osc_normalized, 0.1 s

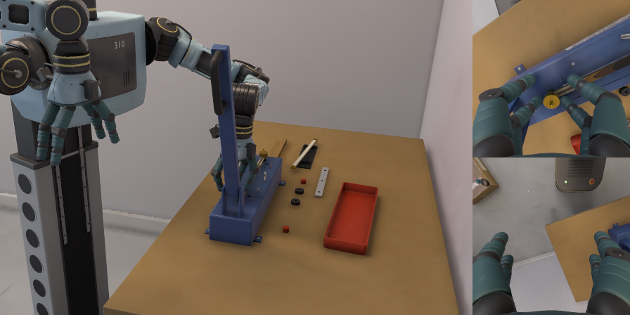R 329 -262 304, 0 0 -100, 0 100 0, 112, tips 19 -66 131, 19 66 131, -19 66 131, -19 -66 131. L 410 120 103, -7 1 -100, 16 99 0, 41, tips 19 29 131, 19 -29 131, -19 -21 134, -19 21 133. Base. Camera 1034 -813 640, -51 77 -38, 82 57 3

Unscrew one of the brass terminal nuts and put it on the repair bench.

[0.000, 0.000, 0.000, 0.000, 0.000, 0.000, -1.00, 0.000, 0.000, 0.000, 0.000, 0.000, 0.000, 0.000, 0.000, 0.000, 0.000, 0.000, 0.000, 0.011, 0.017, 0.000, -0.003, 0.003, -0.315, 0.37, 0.000, 0.000, 0.000, 0.000, 0.000, 0.000, 0.000, -0.045, -0.012, 0.000, 0.043, -0.013, 0.000, 0.000, 0.000]
